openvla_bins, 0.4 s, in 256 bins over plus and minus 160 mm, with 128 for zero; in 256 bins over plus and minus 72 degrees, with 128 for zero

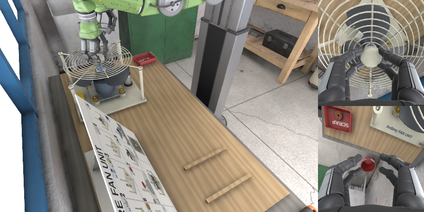R -271 -394 1013, 0 72 69, -66 52 -54, 40, tips 18 -28 146, 18 28 146, -18 28 146, -18 -29 146. L -257 -208 824, 0 71 70, -31 67 -68, 30, tips 19 23 145, 18 -23 145, -18 -23 145, -18 23 145. Base. Camera 630, 1 -72 -69

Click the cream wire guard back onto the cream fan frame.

128 128 128 128 128 128 81 128 128 128 128 128 128 128 128 128 128 128 128 128 130 131 128 128 128 31 127 128 128 128 129 128 128 128 128 128 128 128 128 128 128
